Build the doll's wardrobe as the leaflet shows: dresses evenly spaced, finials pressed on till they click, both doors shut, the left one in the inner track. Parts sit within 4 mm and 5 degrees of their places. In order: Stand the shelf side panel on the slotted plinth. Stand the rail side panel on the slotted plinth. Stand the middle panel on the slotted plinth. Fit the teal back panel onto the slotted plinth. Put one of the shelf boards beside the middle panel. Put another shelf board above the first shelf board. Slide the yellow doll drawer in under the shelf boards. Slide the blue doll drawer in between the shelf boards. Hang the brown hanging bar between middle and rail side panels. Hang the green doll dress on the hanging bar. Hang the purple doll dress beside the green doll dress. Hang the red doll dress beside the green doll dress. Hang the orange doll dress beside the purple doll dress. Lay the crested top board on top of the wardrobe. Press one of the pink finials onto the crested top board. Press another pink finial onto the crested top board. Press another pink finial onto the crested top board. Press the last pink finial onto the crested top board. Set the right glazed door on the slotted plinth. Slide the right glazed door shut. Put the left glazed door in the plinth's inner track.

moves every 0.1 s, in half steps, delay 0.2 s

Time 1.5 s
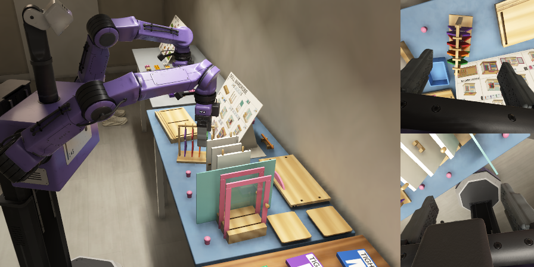C529 R507660530500600500483500401094e432609490 L485660632500600500517500599094e420586582

hold
R500496500 L500496500
R500484500e500486500 L500484500e500486500
R500468500e500468500 L500468500e500468500
R500450500e500450500 L500450500e500452500
R498434501e499442503 L499436498e498442501
R498432501e499440503 L497432499e496440501
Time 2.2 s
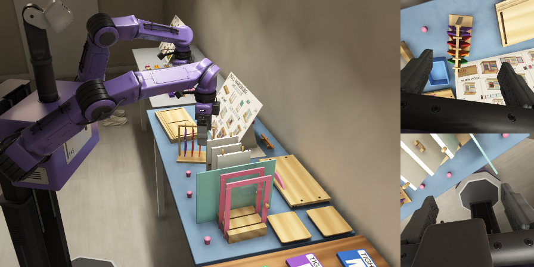C529 R507658530500600500483500401094e432608490 L485658632500600500517500599094e420584582

R500432500e499442503 L500432500e496440501
R500438500e500442500 L500436500e498442501
R500442500e500442500 L500440500e500442500
R500442500e500442500 L500442500e500442500
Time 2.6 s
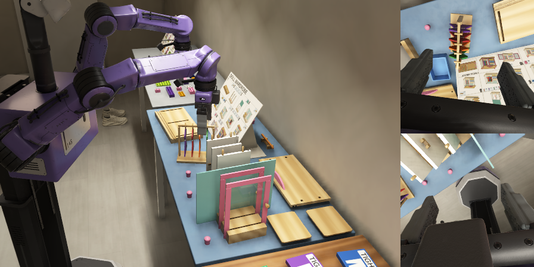C529 R506648530500600500483500401094e432599490 L485648631500600500517500599094e419575582

R499444498e499442498 L500444500e500442500
R499442498e500442500 L500444500e500442500
R500444500e500442500 L500444500e500442500
R500448500e499442498 L500448500e502442499
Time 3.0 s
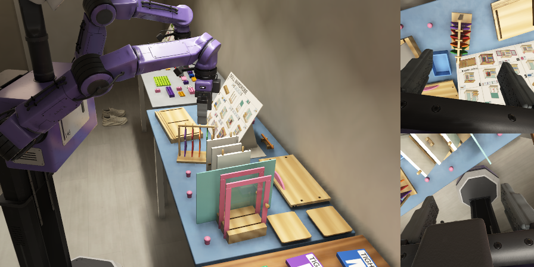C529 R507639530500600500483500401094e432590490 L485639631500600500517500599094e419566582

R500458500e501446497 L500458500e504446499
R500474500e501462496 L500474500e504464499
hold
hold
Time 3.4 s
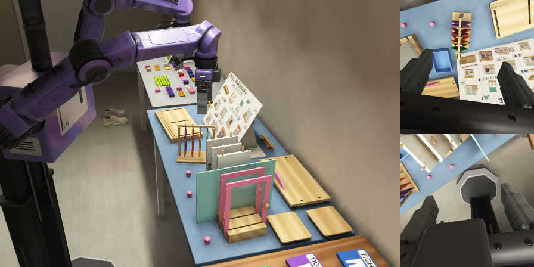C529 R506631530500600500483500401094e432581490 L485630632500600500517500599094e419557582

hold
hold
hold
R490504482500494500500
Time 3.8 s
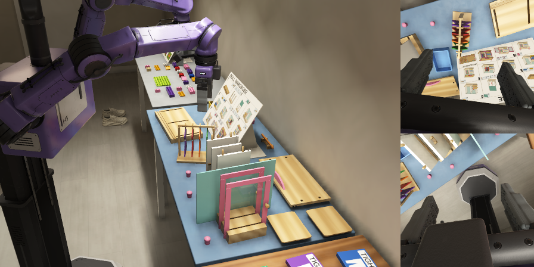C529 R507629530500600500483500401094e433578490 L485629632500600500517500599094e420555582

R478510459500488500500
R461522420500476500500
R443530386500464500500
R427538360500456500500e439452358
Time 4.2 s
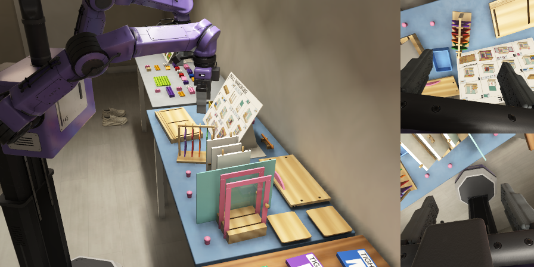C529 R505630527500600500486500401094e432577488 L485629632500600500517500599094e420555582

R419542348500452500500e434468347
R415546343501450502500e429486345
R415546343501448502500e424502350
R417548342499448503500e419516354
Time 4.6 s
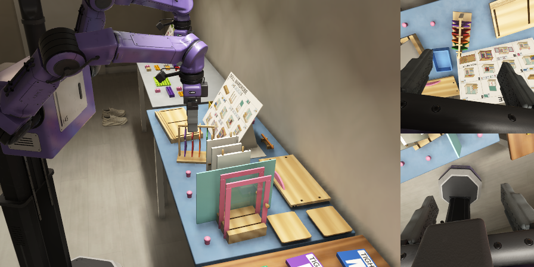C529 R495636505501600500509500400094e424569468 L485629631500600500517500599094e420555582

R417546340498448501500e415530360
R417548340498448501500e410544364
R416548338499448503500e402558371
R416548338499450503500e398572380
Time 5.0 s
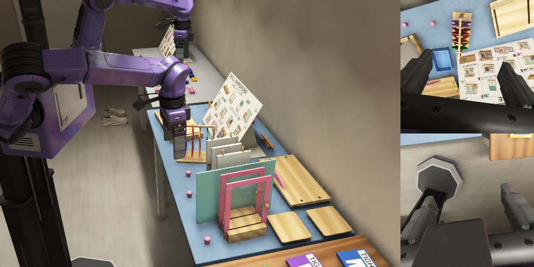C529 R483643481501600500536500407094e412570444 L485629632500600500517500599094e420555582

R417548340499450503500e393586390
R418546344499450503500e389596402
R422546351499452503500e394604417
R435538376499460503500e412596439
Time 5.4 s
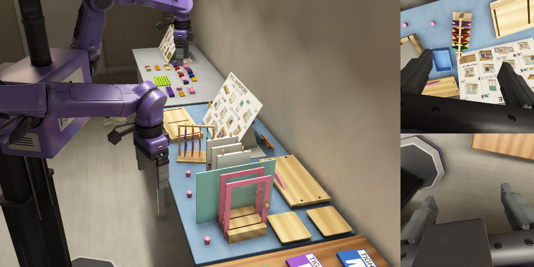C529 R470650456501600501560500420094e396580424 L485629631500600500517500599094e420555582

R451530405498470501500e435584458
R470518443e463556477
R485510469e482530489
Re497510497 L501500502
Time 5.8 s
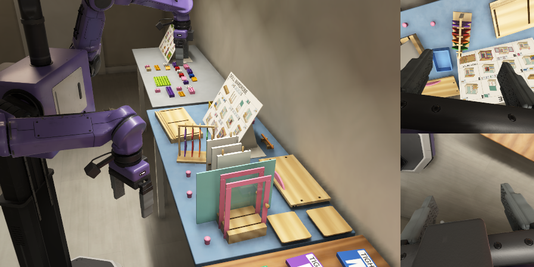C529 R461656437501600501576500435094e381595412 L485629631500600500517500599094e420555582

hold
hold
hold
hold
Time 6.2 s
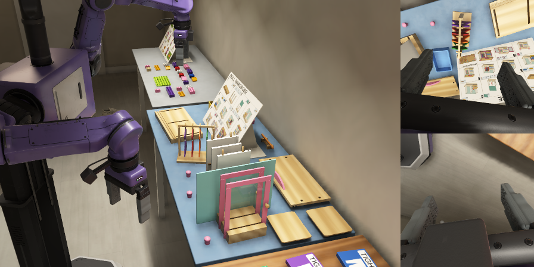C529 R460657435500600501577500436094e379599411 L485629632500600500517500599094e420555582

hold
B504500503
B515500514
B531501529
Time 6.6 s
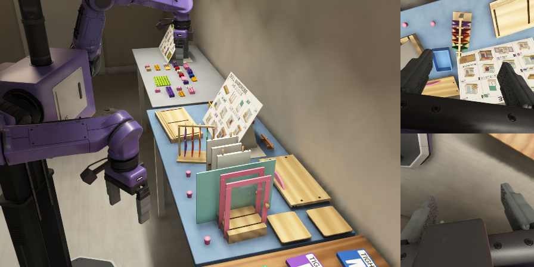C529 R460657435500600500577500436094e379599411 L485629631500600500517500599094e420555582

R511502501 L509504501 B546502543
R518506502499498503500 L516508503 B555502550
B558503551
B555502549
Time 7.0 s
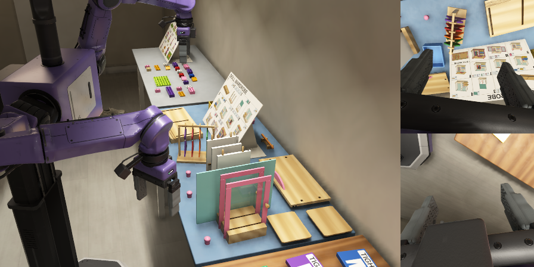C529 R482657441501600500582499443094e399599411 L489628640501600500508500600094e428555584

R492496503500500500500 B546502541
B532501528
B515500515
R490496495 L492496494 B503500512
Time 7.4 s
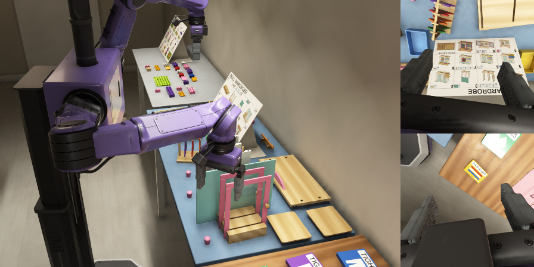C529 R518657456499600500589500455094e440599415 L499629654499600500495500600094e444555590

B498500525
R493496498 L491496499 B499500544
R502498506 B500500556
B501500556
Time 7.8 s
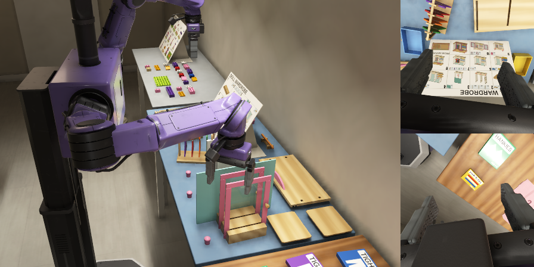C529 R523657461500600500592500460094e450599417 L492628658500600500489500599094e445555592

L504504507 B500500545
B500500525
L496494493
R494500489 L499494490
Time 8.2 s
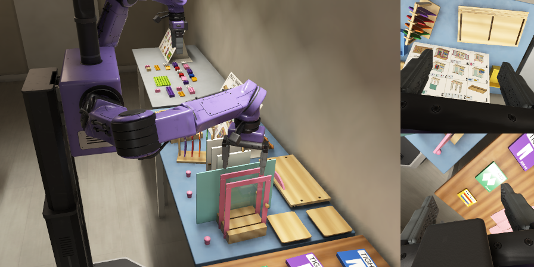C529 R534657481499600500596500474094e469599425 L476630671500600500475500597094e437555598

hold
hold
R501500504
hold
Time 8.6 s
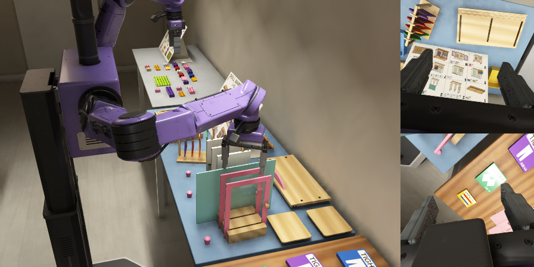C529 R533657480500600500597500474094e470599426 L475628670500600500475500597094e436555599

hold
hold
hold
hold
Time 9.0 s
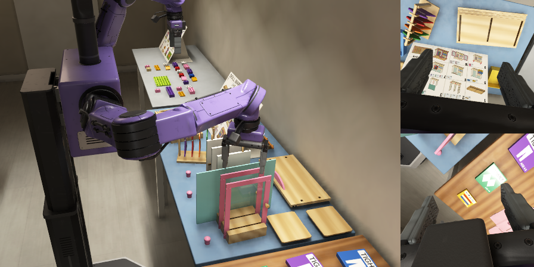C529 R533657480500600500597500474094e470599426 L475629670500600500475500597094e436555598

hold
hold
hold
hold
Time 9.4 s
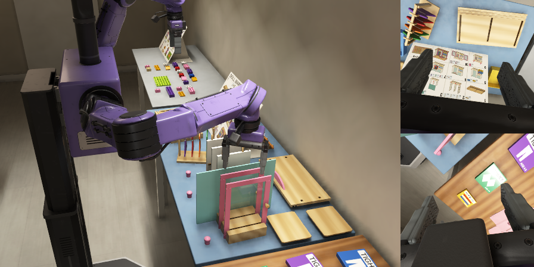C529 R534657480500600500597500474094e470599426 L475629670500600500475500597094e436555598

L501502497499502503500
L503510491498504507500
L504522482496508514500e510504505
L505536471495512523500e517508507
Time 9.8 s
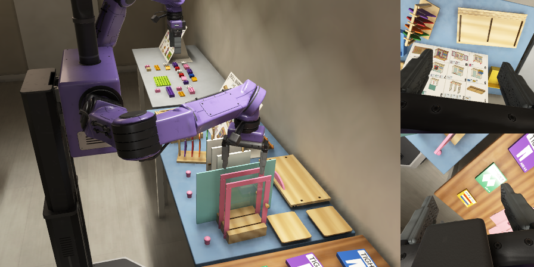C529 R533657480500600500597500474094e470599426 L475629670499600500475500597094e436555599

L506546460494516532500e523510511
L506558447492522539500e530514513
L507566439493528547500e534518514
L504572431493532553500e541524516
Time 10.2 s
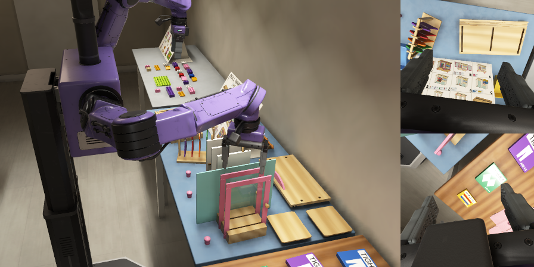C529 R533657480500600500597500474094e470599426 L476634665487599497482500598094e438556599

L504574425496538558500e546528518
L504574418498544562500e549532519
L505574414500550563500e551536521
L509572413503556560500e554540522
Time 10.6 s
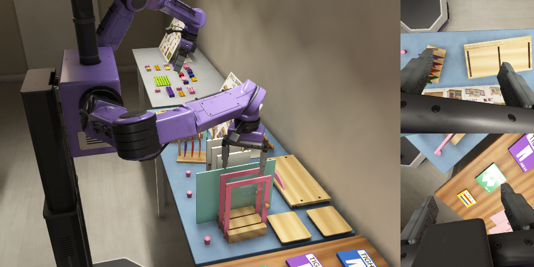C529 R533657480500600500597500474094e470599426 L477645655459591498499501600094e444559602

L514568411507562557500e554544522
L524562409508568550500e554548524
L535558404510572543500e554554524
L548554397512574530500e552556523
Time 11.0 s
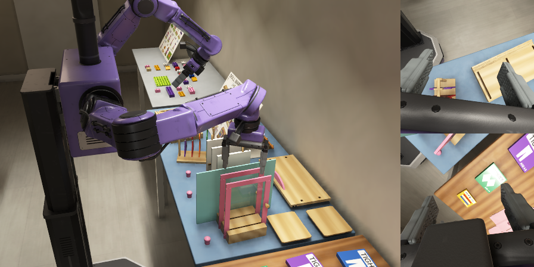C529 R534657480500600500597500474094e470599426 L479657641434573516528504596094e453565605

L562548388510576518500e550560523
L573542378509576503500e548560522
L580532368504572488500e544562523
L585522357499562473500e542564524
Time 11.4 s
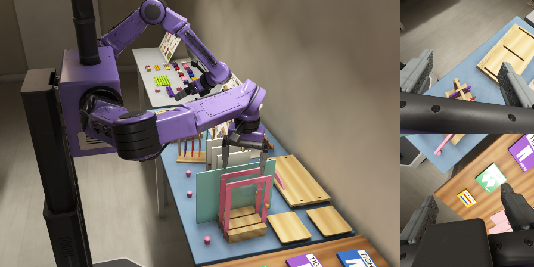C529 R534657480500600500597500474094e470599426 L487665625435559547563507578094e461574609

L585514351494548458500e539566527
L577510345488526445500e537572530
L563510344480500433500e535578535
L548508347469472428500e532582538
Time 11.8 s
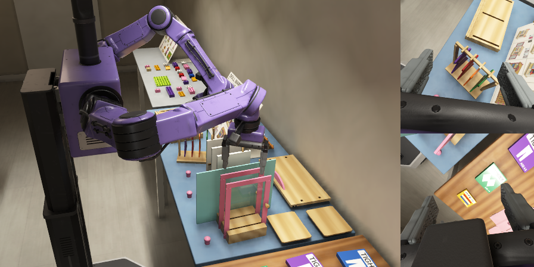C529 R534657480500600500597500474094e470599426 L500669604462565566585496553094e468583612

L536502357463448428500e527584542
L531494373459432434500e522586541
L531484392457424441500e516582541
L534476413457418449500e511578539
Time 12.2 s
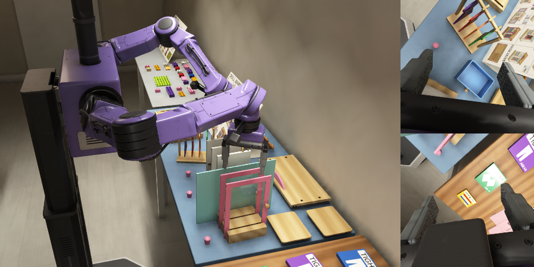C529 R534657480500600500597500474094e470599426 L508670580483584552571474565094e473595617

L536470431458416457500e506570536
L538468449461418467500e503566533
L537468464463422472500e501564529
L537468477468428479500e497556528
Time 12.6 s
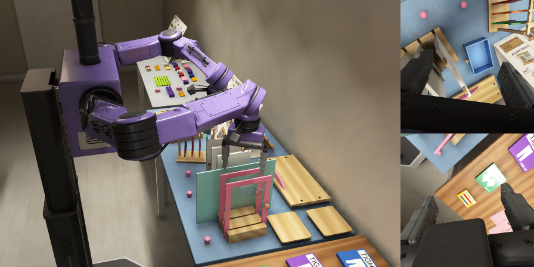C529 R533657480500600500597500474094e470599426 L514666566492596527529476593094e475607623

L534472489473434484500e496548525
L530476496477444489500e498540518
L525482500482454491500e497530516
L520486502485466494500e496522512
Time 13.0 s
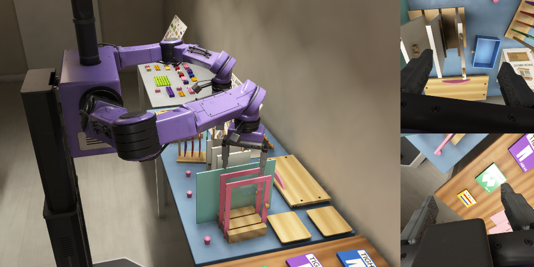C529 R534657480500600500597500474094e470599426 L520661563497600508489492599094e475616627

L513492502491478497500e498514507
L506494500495488497500e499506504
hold
hold
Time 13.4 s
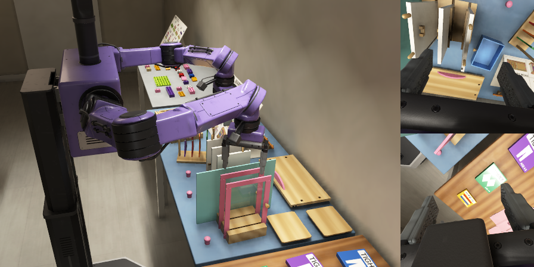C529 R533657480500600500597500474094e470599426 L523659563499600500471500596094e474620629

hold
hold
L498512501500500500460
L500526500500500500460
L500548500500500500460e498536501
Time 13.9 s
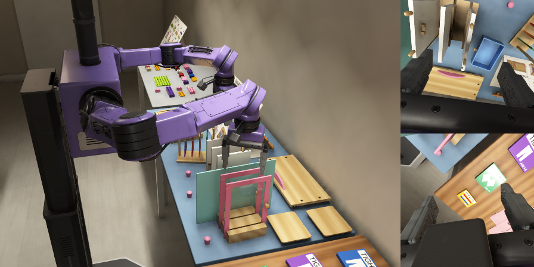C529 R534657480500600500597500474094e470599426 L523659563500600500469500595094e474621629

L500562500500500500474e496548501
L500562500
L498554501
hold
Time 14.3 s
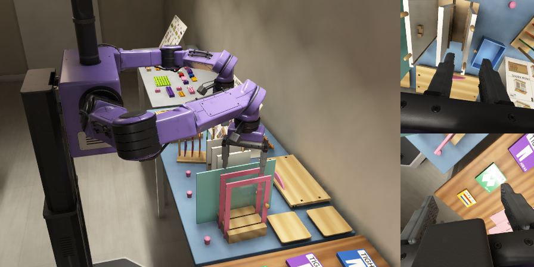C529 R533657480500600500597500474094e470599426 L523664563500600500469500595028e474625629

L498518501
L500506500
hold
hold
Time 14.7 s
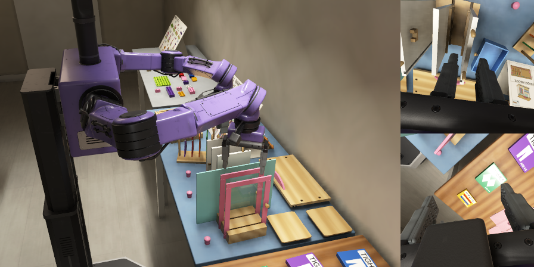C529 R534657480500600500597500474094e470599426 L523671563500600500469500595028e473629630

hold
L500514500
L499530503
L499552503e494532502
L499562503e492544501
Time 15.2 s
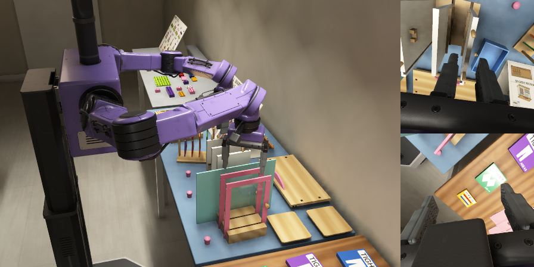C529 R534657480500600500597500474094e470599426 L523672563500600500469500595028e473629630

L499564503
L499556503
L498538501
L500522500
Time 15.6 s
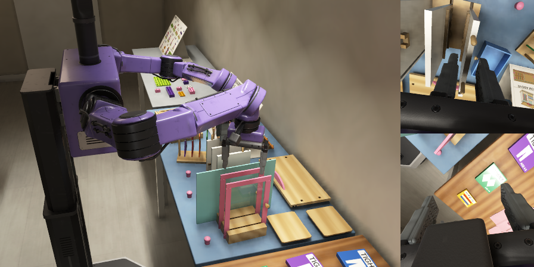C529 R533657480500600500597500474094e470599426 L523680563500600500469500595028e472635630

hold
L500502500
hold
L500500500500500500472
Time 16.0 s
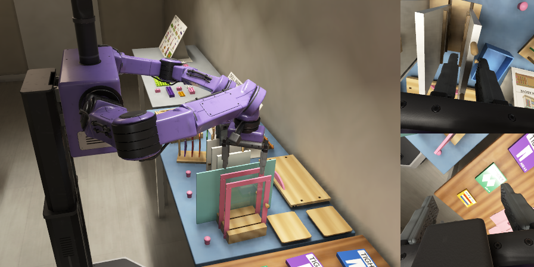C529 R533657480500600500597500474094e470599426 L523685563500600500469500595028e472637630

hold
hold
hold
hold
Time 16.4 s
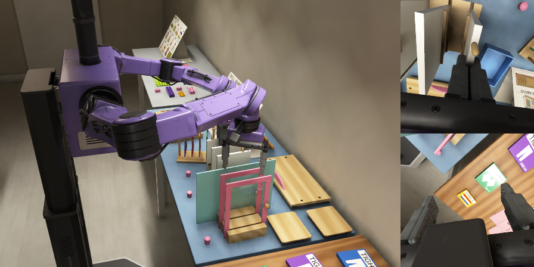C529 R533657480500600500597500474094e470599426 L523685563500600500469500595008e472637630

hold
L500480500
L500458500e504480501
L499424503e509460501
L497402505e508444506
L491388524e503432522
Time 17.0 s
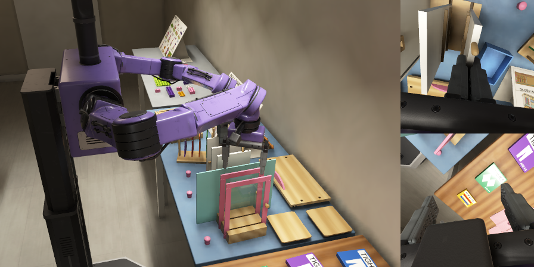C529 R534657480500600500597500474094e470599426 L523682563500600500469500595008e472636630

L484386547e494430540
L476388580501500502500e477432569
Re500500500 L469390608e462432587
L463394629e447436600
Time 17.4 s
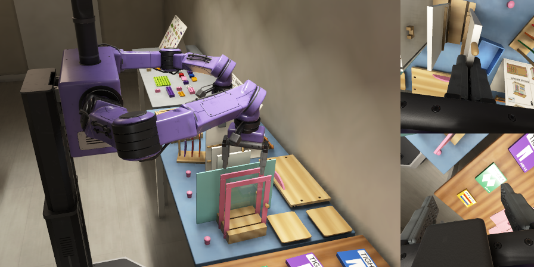C529 R534657480500600500597500474094e470599426 L522666567500600500469500595008e473627633

L459402641e434440605
L455412648e423448604
L453422655499498503500e414458601
L452434660e404472598
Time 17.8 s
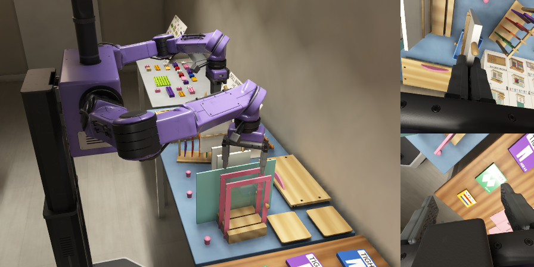C529 R534657480500600500597500474094e470599426 L516650586499600500469500595008e466617647

L452446664e399476589
L449460667e393488583
L447472668e386496576
L446486670501500502500e383498567
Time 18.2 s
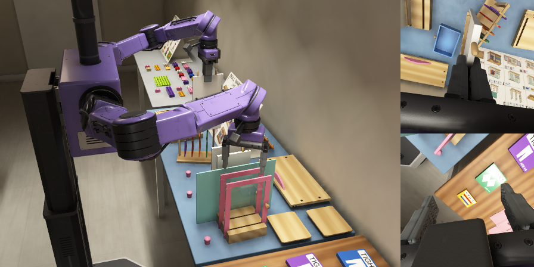C529 R534657480500600500597500474094e470599426 L508639611499600499468500595008e451612662

L446500670e381508559
L446512670e388518548
L445522668501498502500
L443530669
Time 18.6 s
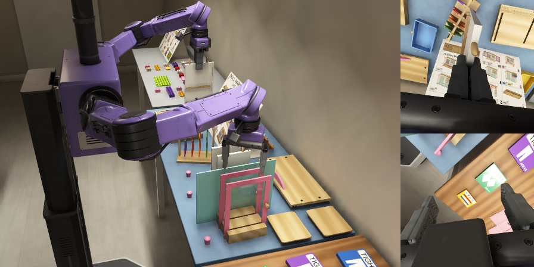C529 R533657480500600500597500474094e470599426 L500637636498600499468501595008e434611673

L443536669
L442540667501498502500
L444542665
L444542665e433518508
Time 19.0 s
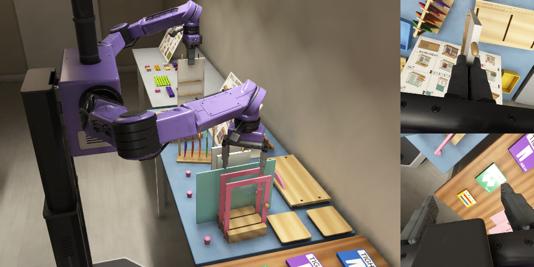C529 R533657481500600500597500474094e470599426 L491642662498600499468501595008e417615678

L444542665501500502500e444516502
L444542665
L444542665501498502500
L442544665
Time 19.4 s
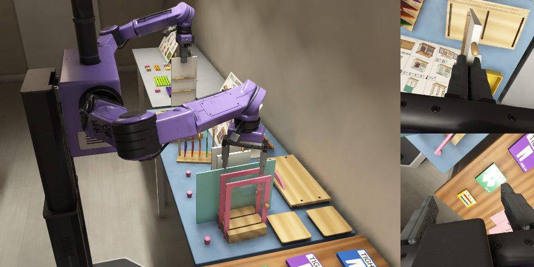C529 R533657481500600500597500474094e470599426 L482648687497600498467501595008e405618679

L443548663501498502500
L444556660
L448566653
L454576632503500503500
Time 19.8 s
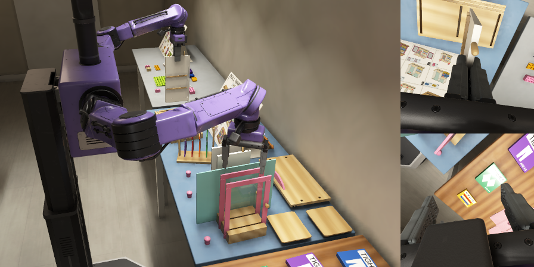C529 R533657481500600500597500474094e470599426 L473655712497600498467501594008e401619679

L462582606
L475578570
L484568541
L493544517
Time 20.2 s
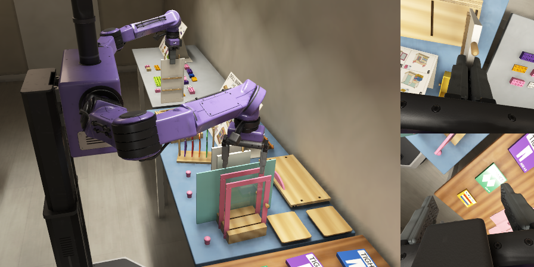C529 R533657481500600500597500474094e470599426 L466667732496600498466501594008e405620679

L497524505
L500508500500498500500
L500502500e506508498
hold
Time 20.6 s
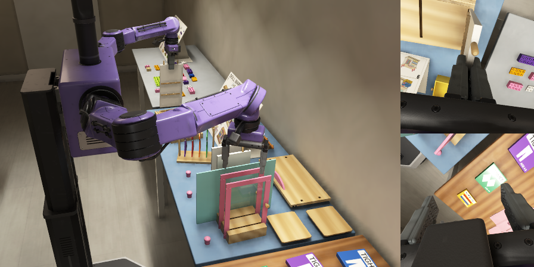C529 R534657481500600500597500474094e470599426 L465674736495600499466500594008e406622679

hold
hold
hold
L501498496
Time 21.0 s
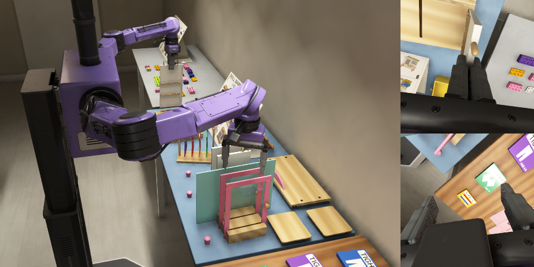C529 R534657481500600500597500474094e470599426 L465674736495600498466500594008e407623679

L503498495500502500500
L501508496
L501516497
L499526498
L500528500
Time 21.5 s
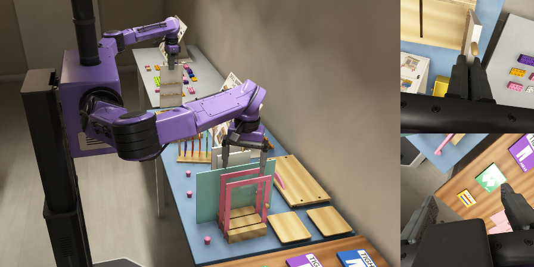C529 R533657481500600500597500474094e470599426 L465675736495600498466500594008e407623679

L503522501
L505514503
L504506499
L497506497501500497500
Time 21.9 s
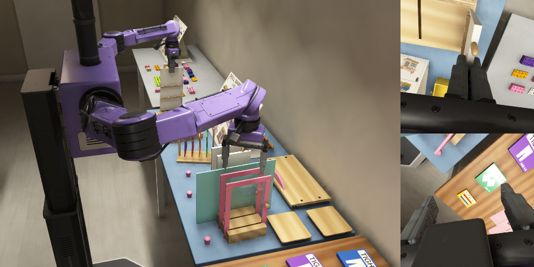C529 R533657481500600500597500474094e470599426 L465679736495600498466500594008e407623679

L490506495503500495500
L485506494502500493500
hold
hold
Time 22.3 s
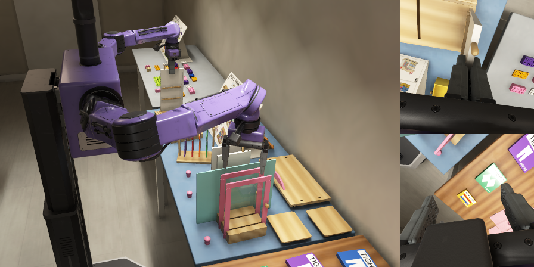C529 R534657481500600500597500474094e470599426 L465680735496600499466500594008e406623679

hold
hold
L497506499499500498500
L495512497
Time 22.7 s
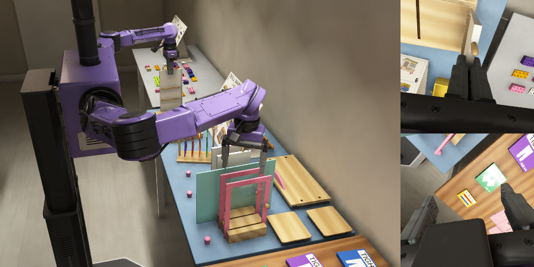C529 R533657481500600500597500474094e470599426 L464681735498600500466500594008e403623679

L495516497501500497500
L495518497501500497510
L497512499500500500505
L499508498500500500500
